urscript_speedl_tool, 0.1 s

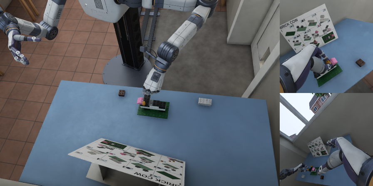R -548 662 643, 93 19 -30, -31 3 -95, 96, tips 15 -12 123, 21 106 124, 4 106 125, -13 107 122, -28 104 102. L -53 857 515, -31 95 6, 35 5 94, 4, tips 15 -32 124, 16 -57 126, 7 -45 63, -10 -43 56, -22 -42 51. Base. Camera 1002, -8 86 51, 100 9 0

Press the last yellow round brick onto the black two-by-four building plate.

speedl(in_tool([0.000, 0.000, 0.000, 0.00, 0.00, 0.00]), a=5) # right
rq_move(0) # right
set_thumb([0.000, 0.000, 0.000]) # right
set_index([0.000, 0.000, 0.000]) # right
set_middle([0.000, 0.000, 0.000]) # right
set_ring([0.000, 0.000, 0.000]) # right
set_little([0.000, 0.000, 0.000]) # right
speedl(in_tool([0.000, 0.000, 0.000, 0.00, 0.00, 0.00]), a=5) # left
rq_move(255) # left
set_thumb([0.000, 0.000, 0.000]) # left
set_index([0.000, 0.000, 0.000]) # left
set_middle([0.000, 0.000, 0.000]) # left
set_ring([0.000, 0.000, 0.000]) # left
set_little([0.000, 0.000, 0.000]) # left
set_base([0.000, 0.000, 0.00])
